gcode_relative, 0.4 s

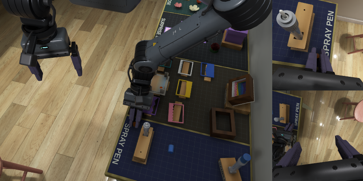R 459 41 303, 1 3 -100, 40 -91 -2, 94. L 408 233 25, 53 0 -85, 0 -100 0, 12. Base. Camera 780 341 752, -57 -16 -81, -27 96 0

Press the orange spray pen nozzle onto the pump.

T2 G91 G1 X8.2 Y9.6 Z64.4 A0.1 B0.4 C-4.4 S0.2
